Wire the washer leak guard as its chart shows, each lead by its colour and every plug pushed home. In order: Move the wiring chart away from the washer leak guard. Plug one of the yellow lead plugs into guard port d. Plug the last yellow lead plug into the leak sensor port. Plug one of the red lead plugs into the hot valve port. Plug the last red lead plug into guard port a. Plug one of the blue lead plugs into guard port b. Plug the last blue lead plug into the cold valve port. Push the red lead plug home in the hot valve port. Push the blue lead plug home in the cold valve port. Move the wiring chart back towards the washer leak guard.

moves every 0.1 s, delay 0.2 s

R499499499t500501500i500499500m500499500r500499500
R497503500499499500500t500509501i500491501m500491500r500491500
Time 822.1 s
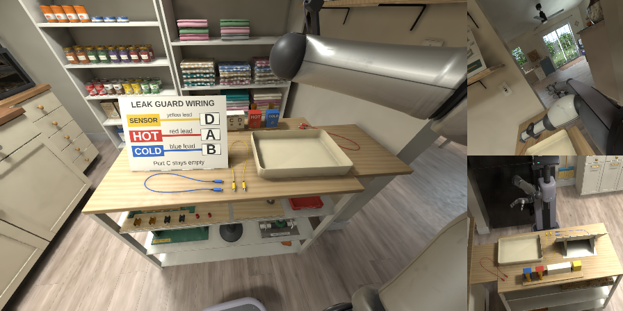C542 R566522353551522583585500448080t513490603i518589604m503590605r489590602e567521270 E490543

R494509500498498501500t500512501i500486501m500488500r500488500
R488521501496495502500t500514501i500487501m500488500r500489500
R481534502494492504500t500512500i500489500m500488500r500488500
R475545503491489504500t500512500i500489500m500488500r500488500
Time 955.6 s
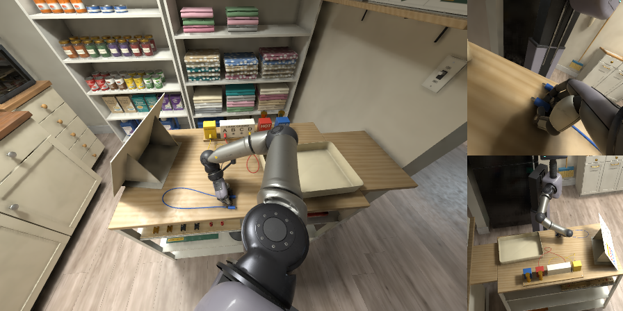C549 R497657326547588500499500400003t515527589i515548591m506537560r491534553e534580335 E442549

Rm500500497r500500498
Rr500500498
hold
Ri501496499m500500498r500501498
hold
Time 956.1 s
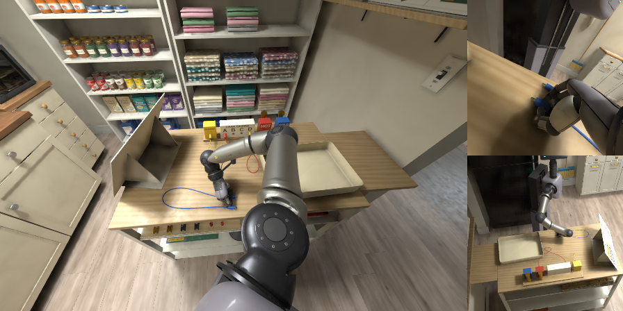C549 R497657326547588500499500400003t515527590i515548591m506537555r491534550e534580335 E442549

hold
hold
hold
R499500499
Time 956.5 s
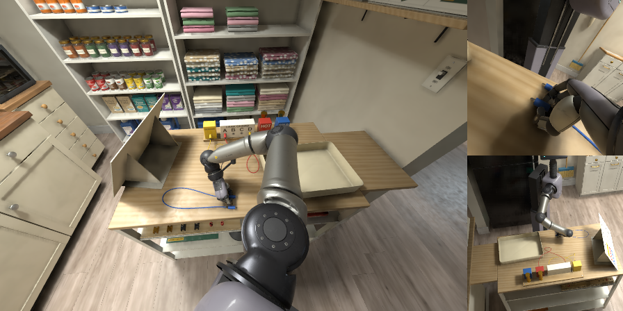C549 R497657326547588500499500400003t515526590i516548592m506537554r491535548e534580335 E442549

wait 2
R499488501501498501500t501504499i500496498r500501499
R498475504503496502500t501505498i501495497
R497466509506492505500t501504499i501496498m500501499
R497465514509489507500
R496470518511486509500t500505498i500495497
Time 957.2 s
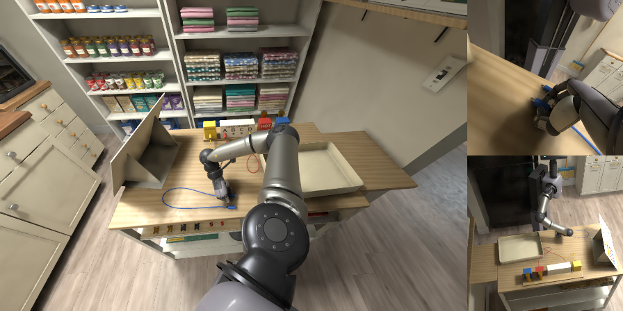C549 R496652327545589503502502400003t515526590i516548591m506537554r491536547e537579334 E442549

R496475520512484509500t500507498i500494497
R496480521511483509500t501508497i501493496
R497483522511483509500
R498485523510482509500t501505498i501495497
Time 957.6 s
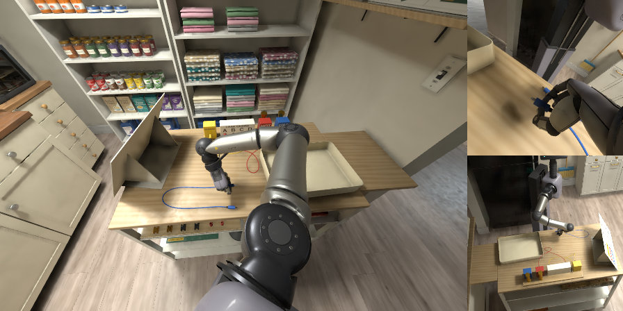C549 R495642334533592522518516403003t515527590i515548591m506538553r491536547e542577332 E442549

R500486524510481509500t501503499i501497498
R501486526509480508500
R503487527508480506500
R504488529507480505500
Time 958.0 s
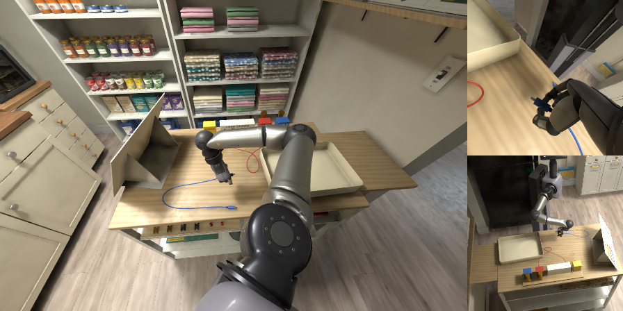C549 R494637342518591537534529411004t515527590i515548591m506538553r491536547e545577331 E442549

R506490530507479503500
R506491532506479502500
R507492532505479500500
R506493532503479497500
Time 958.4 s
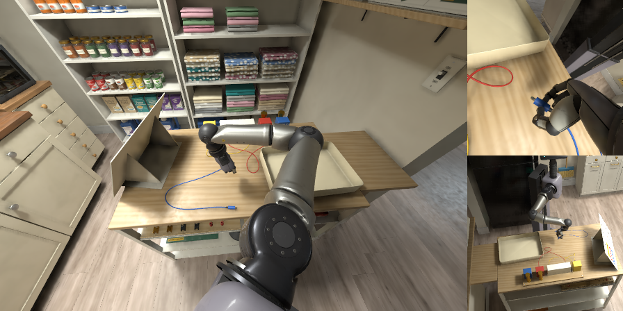C549 R495633355499588548555540427004t515527590i516548591m506538553r491536547e549577328 E442549

R506495532502479495500
R505498531501479492500
R505500530501479491500
R504502529500479490500t500505498i500495498
